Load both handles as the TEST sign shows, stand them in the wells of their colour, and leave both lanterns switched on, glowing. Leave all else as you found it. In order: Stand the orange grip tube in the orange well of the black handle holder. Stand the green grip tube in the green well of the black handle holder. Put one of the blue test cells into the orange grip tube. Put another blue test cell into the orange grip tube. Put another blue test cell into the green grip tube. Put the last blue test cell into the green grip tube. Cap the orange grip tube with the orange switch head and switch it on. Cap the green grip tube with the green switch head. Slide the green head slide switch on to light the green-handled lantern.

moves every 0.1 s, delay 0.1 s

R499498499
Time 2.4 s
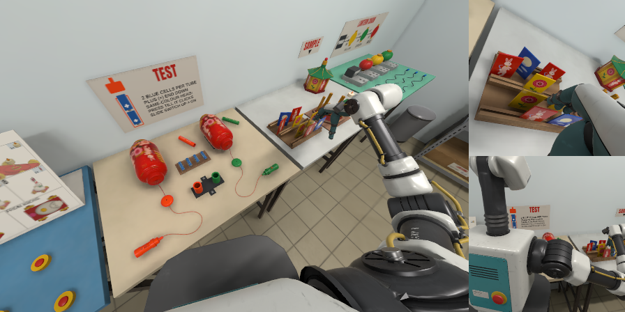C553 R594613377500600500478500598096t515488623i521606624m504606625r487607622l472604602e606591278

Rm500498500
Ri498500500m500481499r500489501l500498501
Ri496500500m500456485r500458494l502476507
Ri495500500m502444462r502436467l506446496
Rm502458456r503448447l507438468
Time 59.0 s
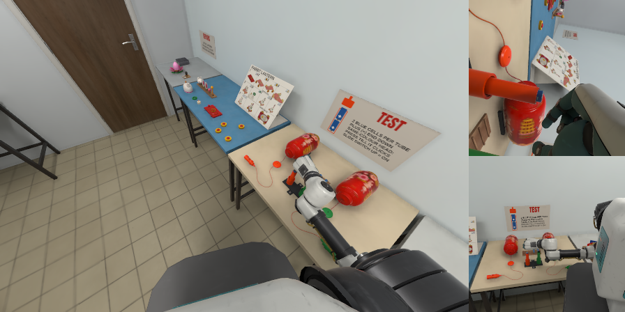C549 R583645363562552558437489577010t515529624i515565626m506544573r490540565l478539557e588622241

R521516517481503514500l500500501
R521516514479503515500
R521515510479502516500
R521514506479502517500
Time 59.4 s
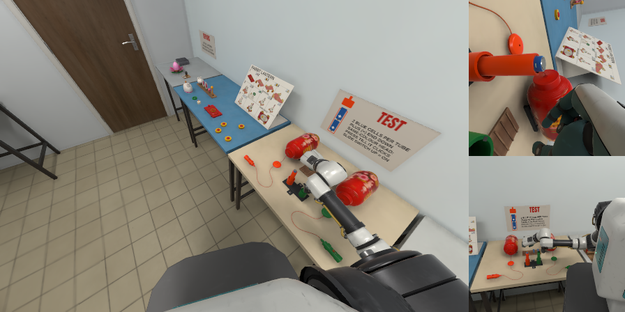C549 R592652369553575540442496582010t515529624i515565626m506544574r490540566l478539559e596615255

R520511502480502518500
R520508499481501519500
R518504496484501520500
R516502493486502521500
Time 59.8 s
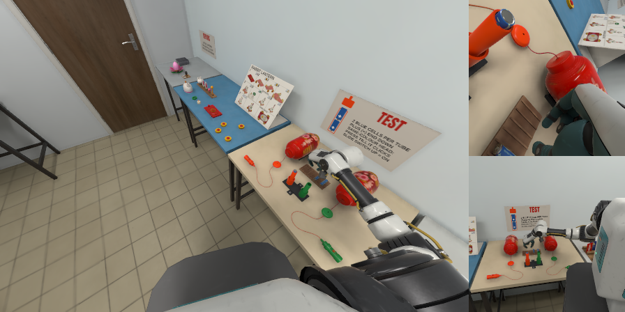C549 R600659370533594514444507583010t515529624i515565626m506544574r490540566l478539559e601607267

R513501492489502521500
R511502491492503520500
R508503492495503517500
R506504493497503514500
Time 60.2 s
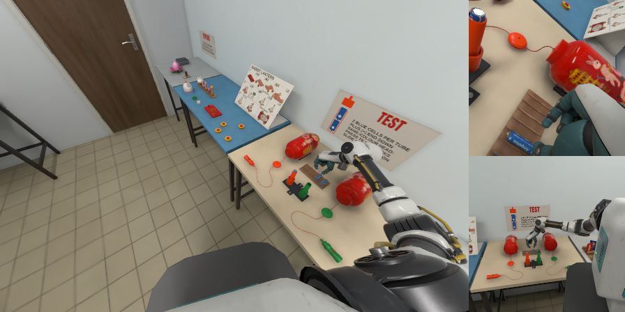C549 R607661367500600493444505583010t515529624i515565626m506544574r490540566l478539559e604600274

R503504495499502509500
R501504496
R499502498500500501500
hold
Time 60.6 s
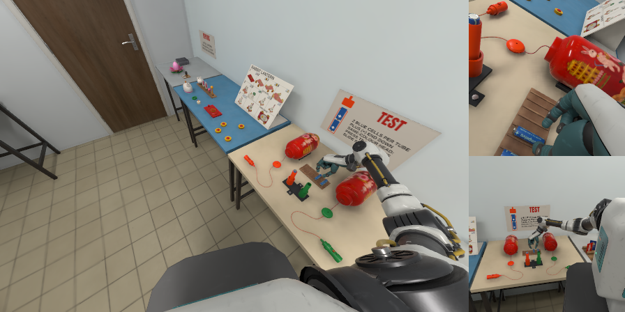C549 R608664365486599491446500584010t515529624i515565626m506544574r490540566l478539559e603599276

hold
hold
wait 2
R499497498
hold
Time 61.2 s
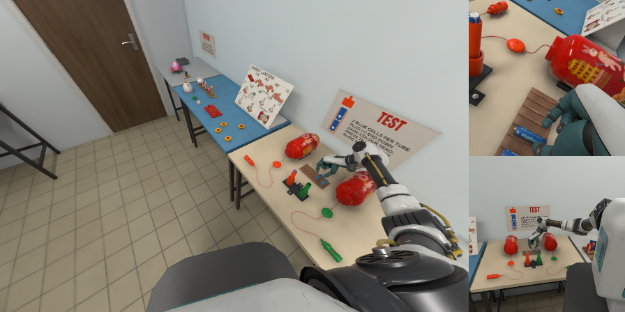C549 R608664365485599491446500584010t515529624i515565626m506544574r490540566l478539559e603599277

hold
hold
R500504499
R500509499
R499511499
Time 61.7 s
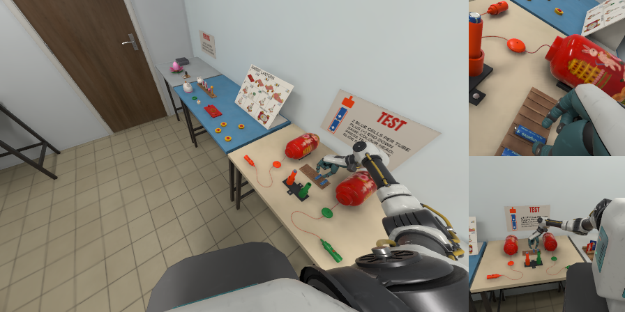C549 R609665364486599491446500584010t515529624i515565626m506544574r490540566l478539559e603599277

R498509499t500505500i501494500
R498505499
R499502499t500505500i501494500
Rt500505500i501494500
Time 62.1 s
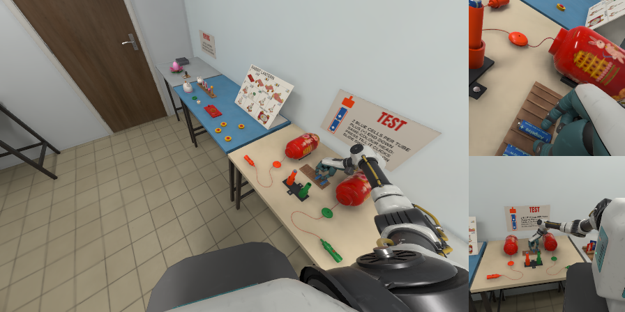C549 R608669364485599491446500584005t515532624i516561626m506544574r490540566l478539559e601601278

Rt500501499i500497499
Rt500506498i500493498m500500499r500500499
Rt501510497i502490496m500500497r500500497l501500497
Rt501512496i502489496
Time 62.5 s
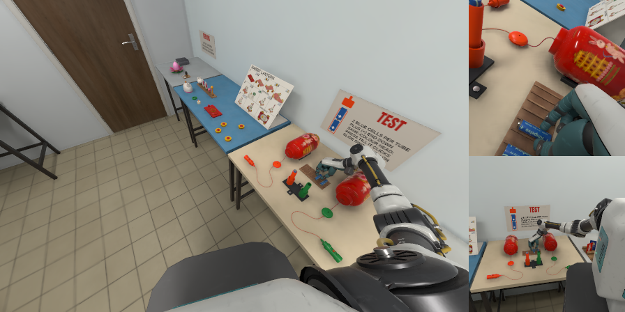C549 R609669365486599491446500584003t515533625i516559626m506544574r490540566l478539559e600601279

Ri502488496m500500497r500500497
R499496498m500500497r500500497l501501498
R499494498m500500497l501501498
R498492499500500499500t501511497m500500497r500500497l500501498
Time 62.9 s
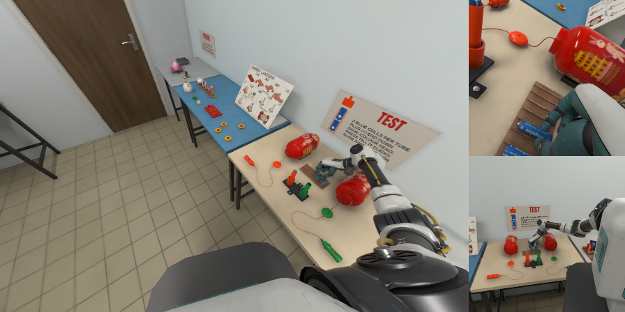C549 R609669364485599491446500584002t515535624i516558625m506544570r490540562l479540556e601601278

R495490501500499496500
R489486502500497488500m500500497r500501497l500500498
R483483501501496479500
R478480499505495473500m500500497r500501498l500501498
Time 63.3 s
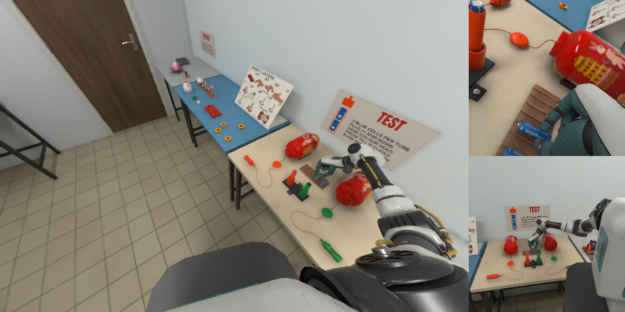C549 R607666365493599491445504583002t515534624i516558625m506544567r490540559l479541554e602601276

R476479497508494471500
R475478493512495472500m500500497r500501499
R474476490516496474500
R473474485519496476500
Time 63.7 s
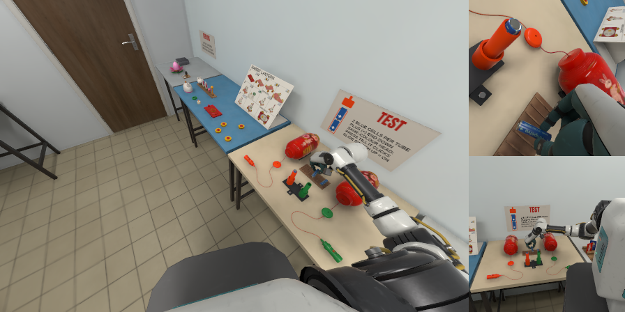C549 R599658364533594502443518581002t515534624i516558625m506544564r490541557l478541552e603605265

R471472481520496478500t502512496m500501499r500501499l500500499
R472472475521496481500
R474472471521497484500
R478476468518497486500
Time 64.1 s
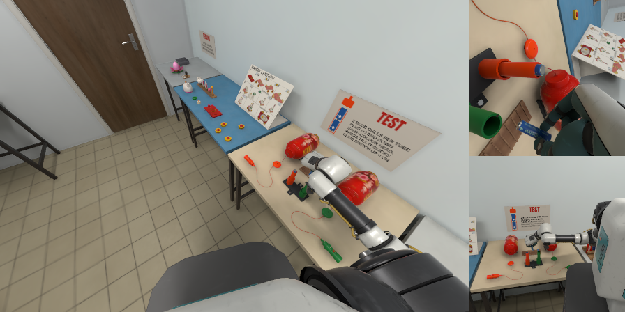C549 R589646358559575529444512582002t515534624i516558625m506545562r490542556l478542551e600611250

R481480468516498488500
R486486472512498490500
R490492478509499492500
R492497483506499494500
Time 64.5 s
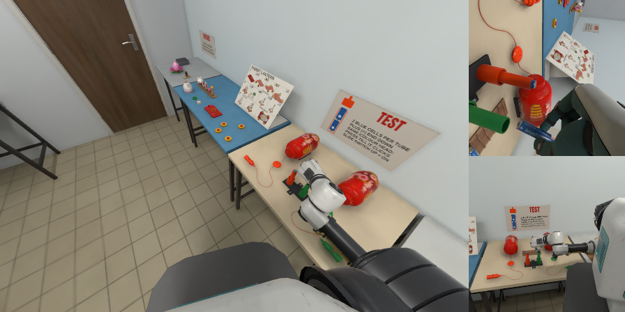C549 R582636346569555547442502582002t515534624i516558625m506545562r490542556l478541551e596615233

R494500487504499496500
R496501492502500497500
R497502497
R498502500
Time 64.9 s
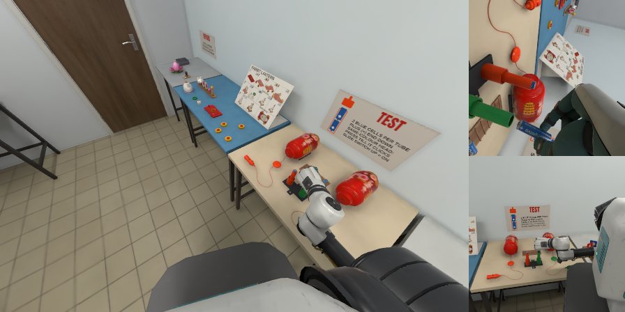C549 R580636340571547552442500581002t515534624i516558625m506545562r490542556l478541551e592616224

hold
hold
hold
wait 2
R498499502
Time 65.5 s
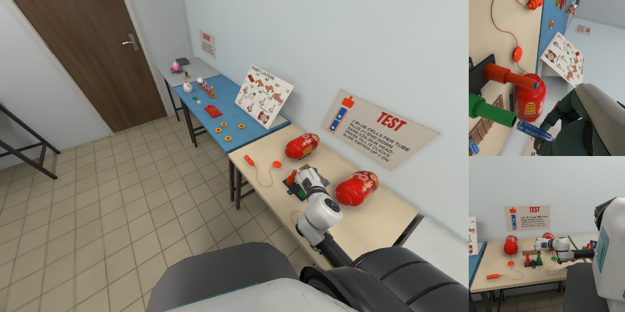C549 R580637339572547551442500581002t515534624i516558625m506545562r490542556l478541551e590616224

hold
R498500502
R498500501
hold
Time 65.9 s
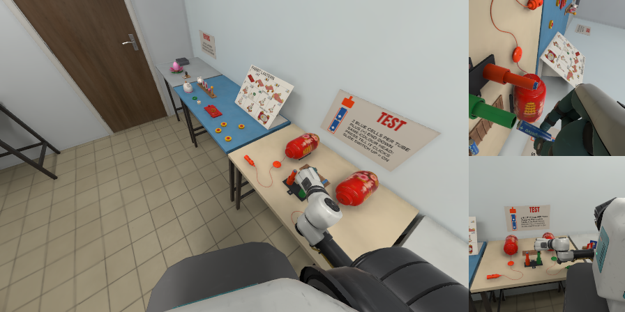C549 R580637340572547551442500581002t515534624i516558625m506545562r490542556l478541551e590617224

hold
R498501501501500500500
R498503501503500500500
R499505501503500499500
R500505501502500499500
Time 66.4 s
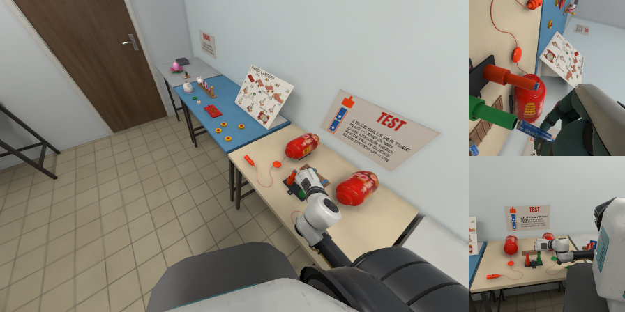C549 R580637340572547552442499581002t515534624i516558625m506545562r490542556l478541551e589617223

R499505501503500496500
R496504499506500492500
R495504498507500490500
R495505498507500491500
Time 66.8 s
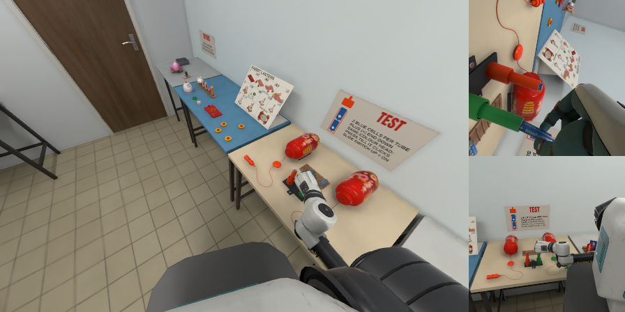C549 R579640340574539554442497581002t515534624i516558625m506545562r490542556l478541551e585619221

R495505498506500492500
R496506499505500492500
R496505499505500493500
R497505499504500495500
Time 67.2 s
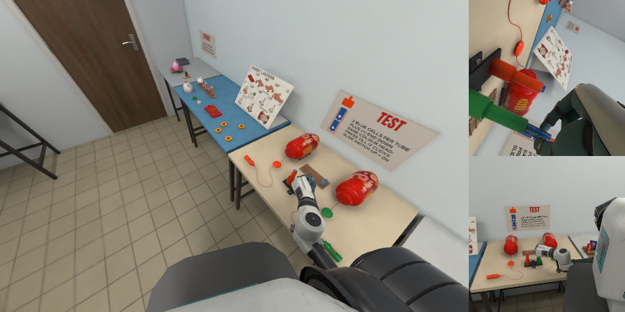C549 R578642339579524557442497581003t515534624i516558625m506545562r490542556l478541551e581621219

R497505499503500496500
R498505500502499497500
R499505501
R499503501
